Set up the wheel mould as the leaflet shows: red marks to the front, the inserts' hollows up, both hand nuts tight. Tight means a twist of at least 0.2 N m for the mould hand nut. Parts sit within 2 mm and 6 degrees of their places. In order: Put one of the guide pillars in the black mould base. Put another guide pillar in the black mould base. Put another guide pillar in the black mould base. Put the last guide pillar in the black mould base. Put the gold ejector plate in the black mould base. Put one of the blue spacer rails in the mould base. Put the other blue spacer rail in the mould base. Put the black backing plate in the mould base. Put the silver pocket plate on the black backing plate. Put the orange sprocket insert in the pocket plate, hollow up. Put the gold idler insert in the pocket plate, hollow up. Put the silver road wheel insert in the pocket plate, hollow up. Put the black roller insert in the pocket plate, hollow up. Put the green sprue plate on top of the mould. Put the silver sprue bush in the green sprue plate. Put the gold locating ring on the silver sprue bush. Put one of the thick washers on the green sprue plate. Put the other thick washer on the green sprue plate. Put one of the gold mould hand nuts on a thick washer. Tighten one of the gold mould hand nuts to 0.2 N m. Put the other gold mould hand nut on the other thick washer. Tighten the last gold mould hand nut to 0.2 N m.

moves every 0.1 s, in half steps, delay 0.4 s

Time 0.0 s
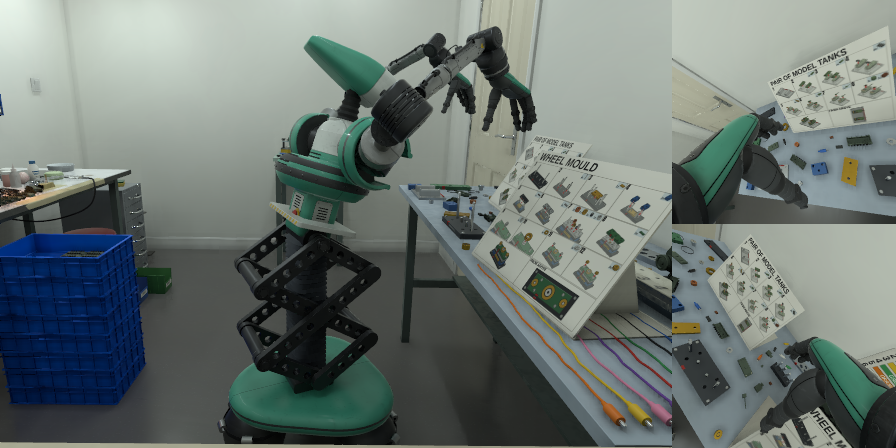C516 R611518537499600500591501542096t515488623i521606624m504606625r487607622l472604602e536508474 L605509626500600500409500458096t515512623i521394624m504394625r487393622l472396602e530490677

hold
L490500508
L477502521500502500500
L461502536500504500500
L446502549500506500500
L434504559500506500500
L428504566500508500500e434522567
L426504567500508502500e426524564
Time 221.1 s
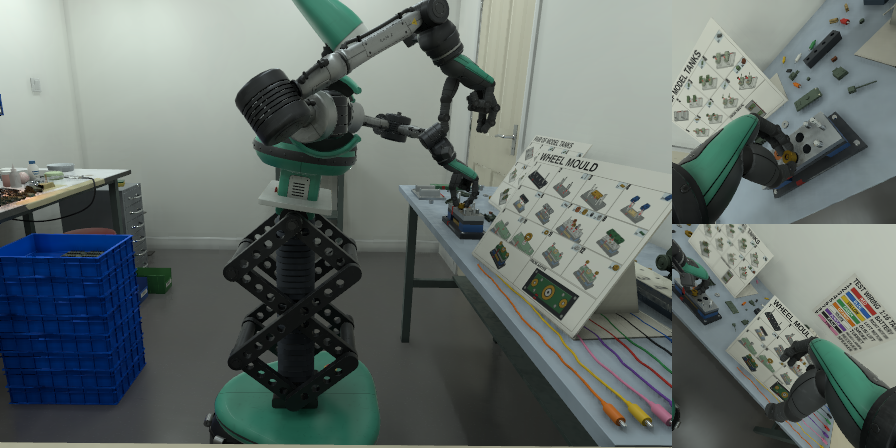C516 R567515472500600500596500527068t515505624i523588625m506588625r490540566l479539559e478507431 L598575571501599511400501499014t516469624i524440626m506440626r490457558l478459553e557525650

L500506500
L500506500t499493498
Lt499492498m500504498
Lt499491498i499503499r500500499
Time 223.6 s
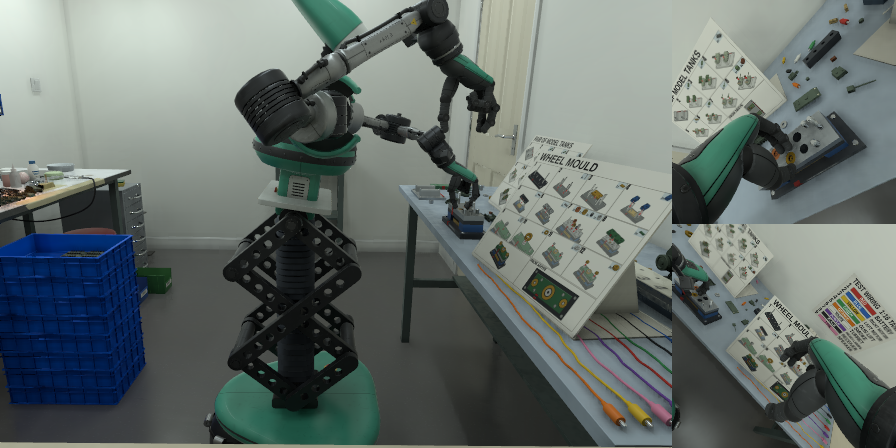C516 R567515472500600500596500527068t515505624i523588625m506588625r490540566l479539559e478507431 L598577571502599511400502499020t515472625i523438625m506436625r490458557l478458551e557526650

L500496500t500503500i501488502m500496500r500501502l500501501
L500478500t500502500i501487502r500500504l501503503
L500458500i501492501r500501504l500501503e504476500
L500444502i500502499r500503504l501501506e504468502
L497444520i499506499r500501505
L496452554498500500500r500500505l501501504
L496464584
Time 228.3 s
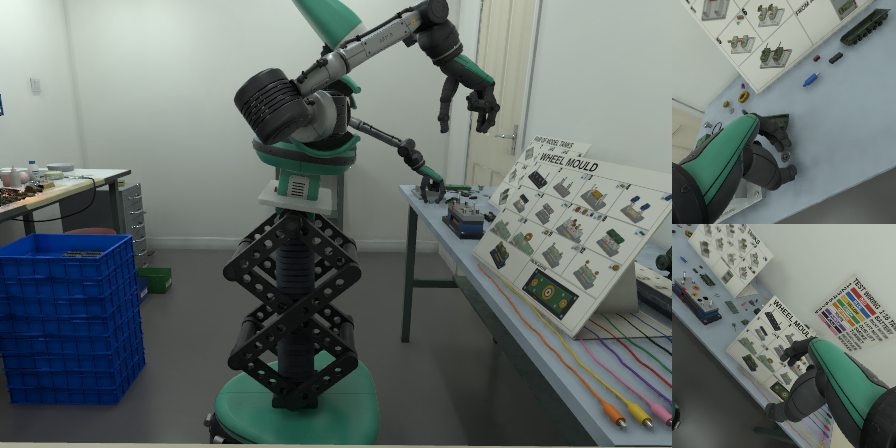C516 R567515472500600500596500527068t515505624i523588625m506588625r490540566l479539559e477507431 L596593661500600500400500498027t514474624i523432626m506432625r490459566l479461559e497512686

L500492500
hold
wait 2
Lt500497500i500504500m500503500
Lt500495500i500506500m500505500
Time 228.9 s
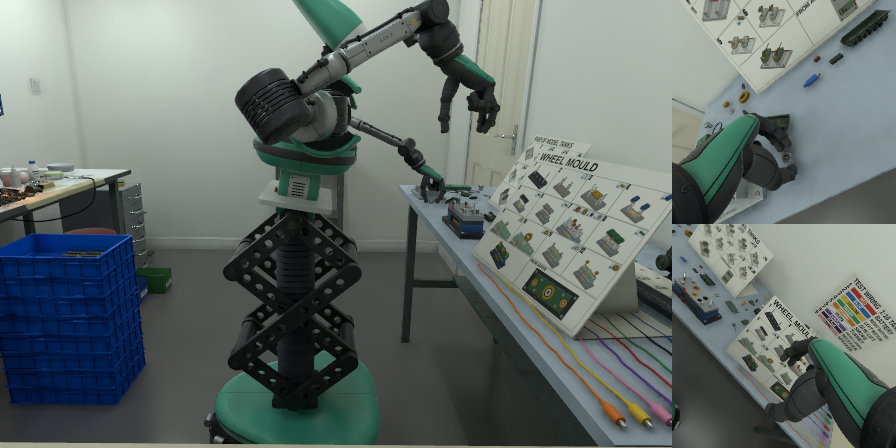C516 R567515472500600500596500527068t515505624i523588625m506588625r490540566l479539559e477507431 L596592661500600500400500498027t515474624i523432626m506432625r490459566l479461559e496511686

Lt500495500i500506500m500505500
Lt500495500i500506500m500505500
Lt500496500i500506500m500505500
Lt500496500i500506500m500505500
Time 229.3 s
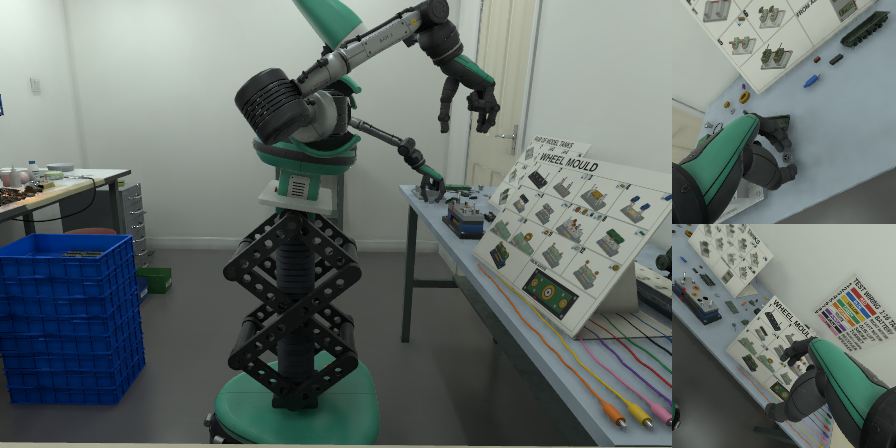C516 R567515472500600500596500527068t515505624i523588625m506588625r490540566l479539559e477507431 L595592661500600500400500498022t515472624i523435626m506435626r490459566l479461559e496511686

Lt499500500i500506500m500501500
Lt500497499i500502499m500502499
Lt500492497i499503498m500503498r500500499l500500499
Lt501490497m500504498r500500497l500500497
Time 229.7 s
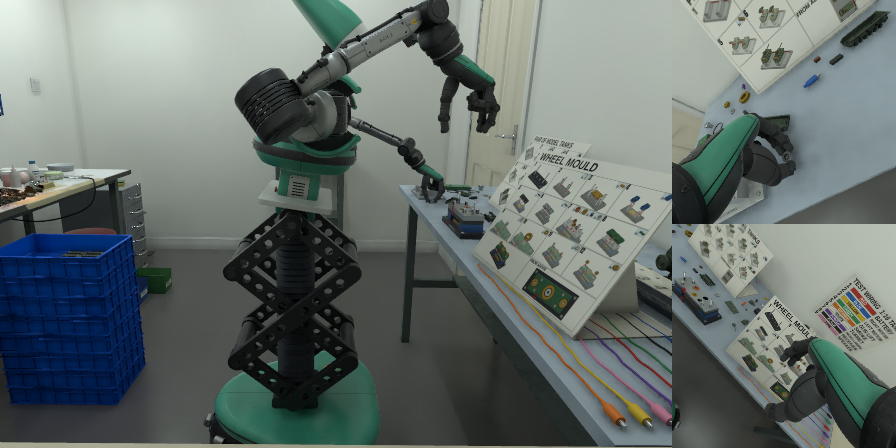C516 R567515472500600500596500527068t515505624i523588625m506588625r490540566l479539559e477507431 L595592661500600500400500498012t515468625i524442626m506440626r490459566l479461559e496511686

Lt501493498m500503499
Lr500500497
Lr500500497l501499498
Ll501499498
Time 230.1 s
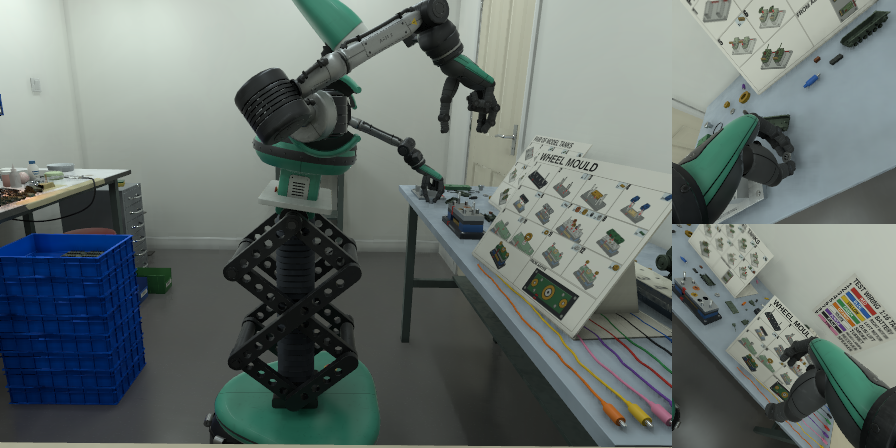C516 R567515472500600500596500527068t515505624i523588625m506588625r490540566l479539559e477507431 L595592661500600500400500498011t515467624i523443625m506440625r490459565l479461558e496511686

hold
L500496500r500499498l500499498
L500480500
L500462496
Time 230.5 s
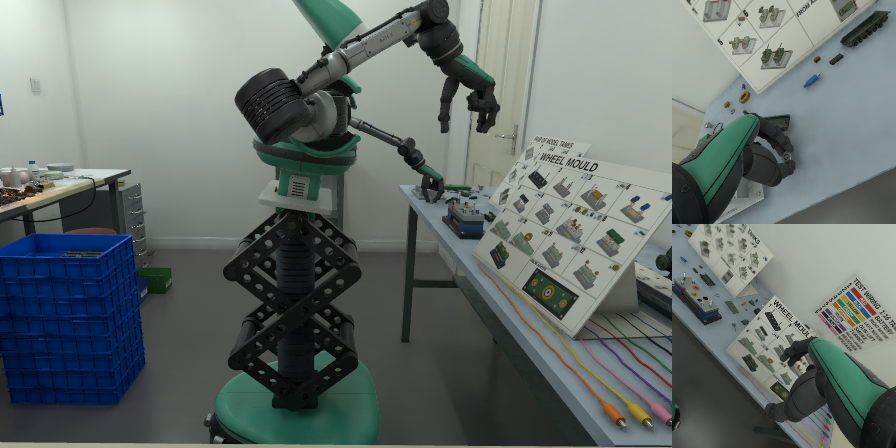C516 R567515472500600500596500527068t515505624i523588625m506588625r490540566l479539559e477507431 L595592661500600500400500498011t515467624i523443625m506440626r490459561l479460555e496511686

L501448478
L503444456
L508444432
L510446414t501493498m500504498r500499499
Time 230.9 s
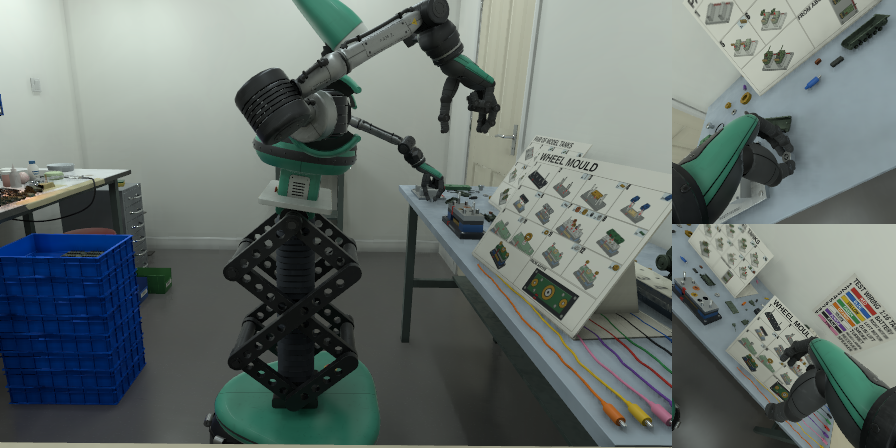C516 R567515472500600500596500527068t515505624i523588625m506588625r490540566l479539559e477507431 L596588661500600500400500498011t515467624i523443625m506440626r490459559l479459553e495511686

L511446406t501492498i500504499m500505498l500500499
L509448404r499499498l500499499
L509452404l500499499
L511454404r500499498l500499499e570508490
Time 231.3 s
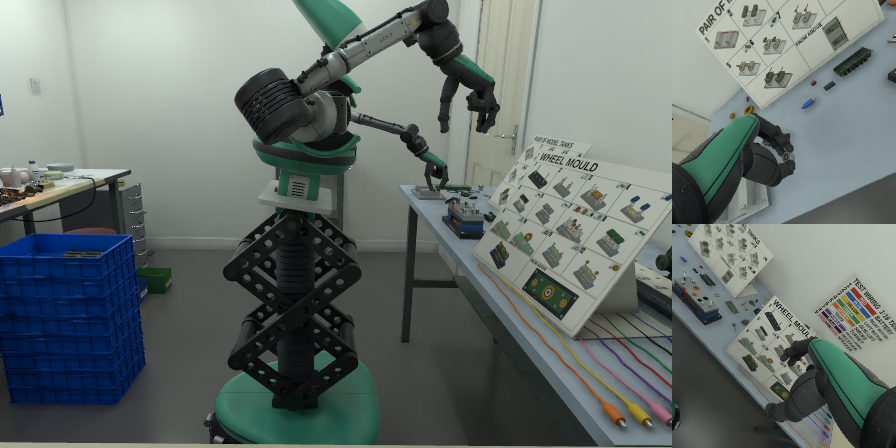C516 R567515472500600500596500527068t515505624i523588625m506588625r490540566l479539559e477507431 L597576648500600500400500498011t515467624i523443625m506440626r490458559l479459553e498511686

L511460400
L511464398
L509476396
L511482396
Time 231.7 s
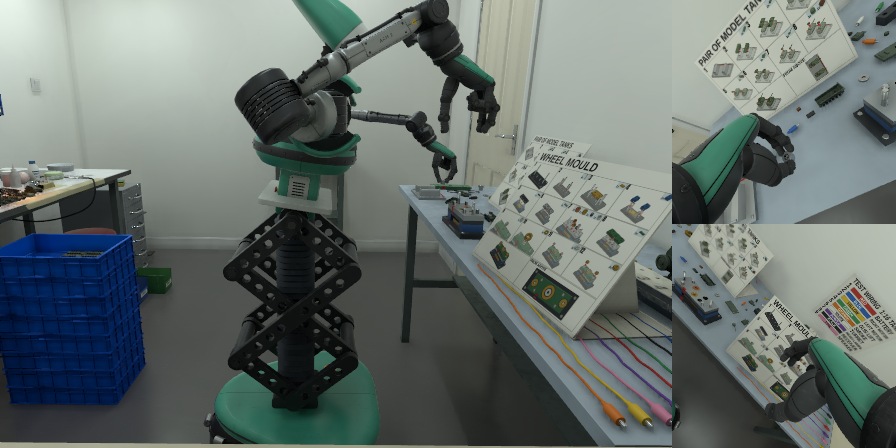C516 R567515472500600500596500527068t515505624i523588625m506588625r490540566l479539559e477507431 L598566627500600500400500498010t516467624i524443626m506440625r490457557l478458552e510513684

L511492394500502500500e595506449
L509498392e592504443
L509504394e588508432
L509512394e580512430
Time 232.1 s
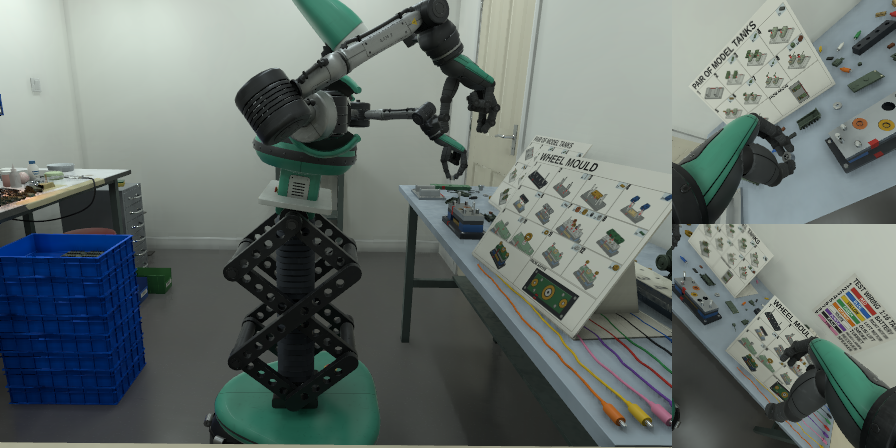C516 R567515472500600500596500527068t515505624i523588625m506588625r490540566l479539559e478507431 L600560605500600500400500498010t516467624i524443626m506440625r490457556l478458551e529516677

L511518394e574514422
L511522400e564516420
L506538424e544520437
L503550452e523524459
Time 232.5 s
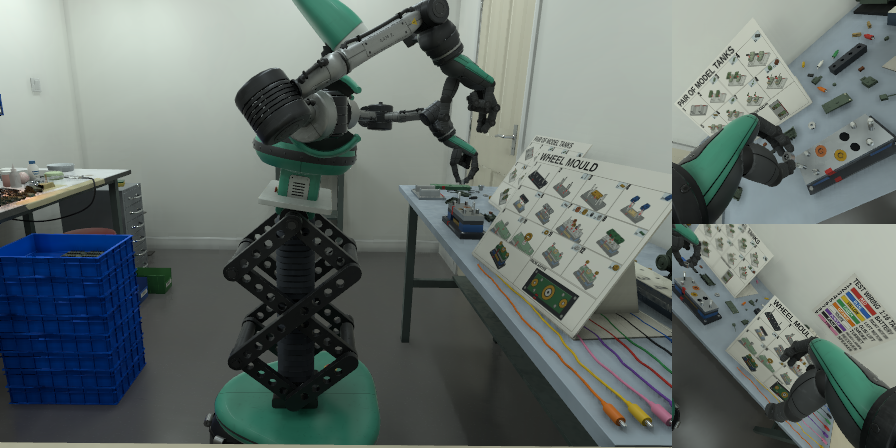C516 R567515472500600500596500527068t515505624i523588625m506588625r490540566l479539559e478507431 L602561582500600500400500499010t516467624i524443626m506440625r490457556l478458551e548517663

L503550478e509524480
L500540494e500518494
L498524500
hold
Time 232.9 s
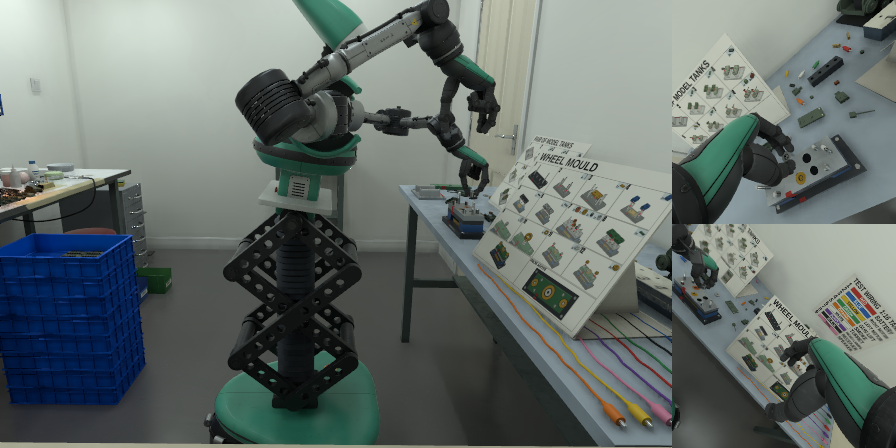C516 R567515472500600500596500527068t515505624i523588625m506588625r490540566l479539559e478507431 L603569566500600500400500499010t516467624i524443626m506440625r490457556l478458551e558521649

hold
hold
hold
hold
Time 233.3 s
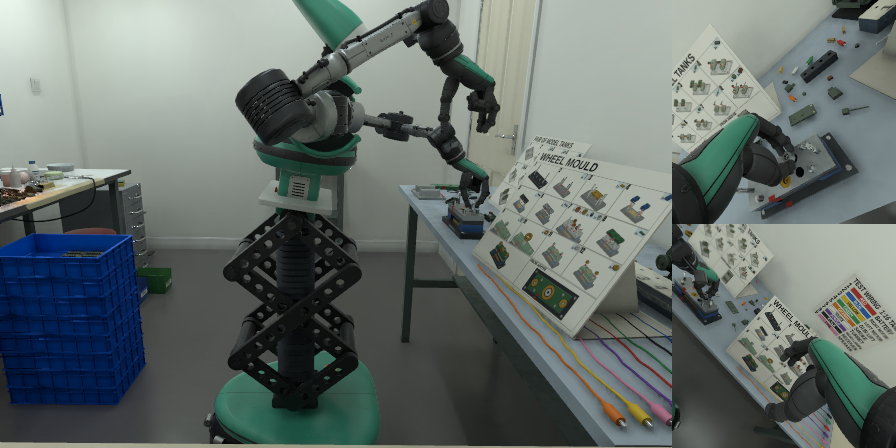C516 R567515472500600500596500527068t515505624i523588625m506588625r490540566l479539559e478507431 L603574565500600500400500499010t516467624i524443626m506440625r490457556l478458551e558524648

hold
L502504500502500498500
L502506500504500498500
L502506498
L500506500
L500506500
L500506500
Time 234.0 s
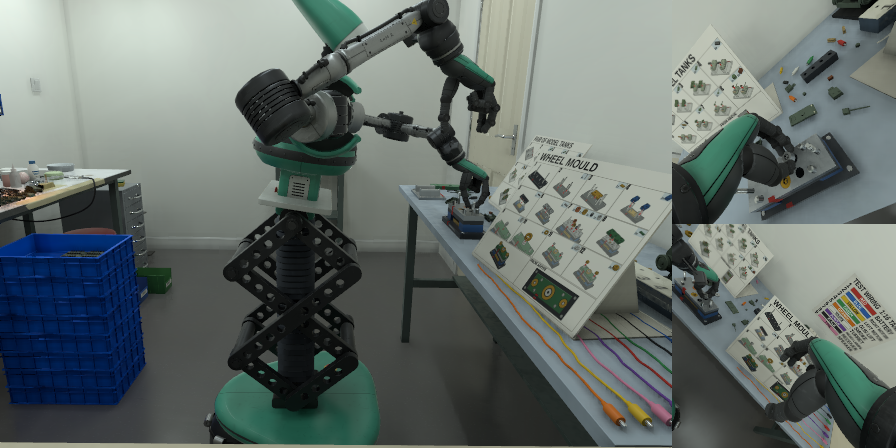C516 R567515472500600500596500527068t515505624i523588625m506588625r490540566l479539559e478507431 L604575565501600501400501499010t516467624i524443626m506440625r490457556l478458551e559524648

L500506500
L500506500
hold
hold
